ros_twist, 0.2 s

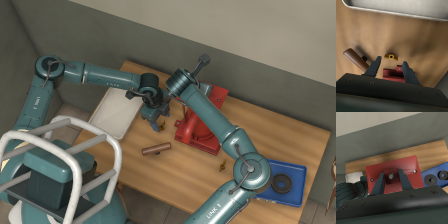R 549 -7 280, 48 7 -87, 17 -99 1, 36. L 493 123 48, 0 -11 -99, 100 6 -1, 57. Base. Camera -92 -484 1532, 36 35 -86, 58 -81 -9

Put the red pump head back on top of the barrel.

right_twist: {linear: {x: 0.004, y: 0.000, z: -0.037}, angular: {x: 0.00, y: 0.00, z: 0.00}}
right_gripper: {position: 0.000}
left_twist: {linear: {x: 0.000, y: 0.000, z: 0.000}, angular: {x: 0.00, y: 0.00, z: 0.00}}
left_gripper: {position: 0.057}
cmd_vel: {linear: {x: 0.000, y: 0.000}, angular: {z: 0.00}}
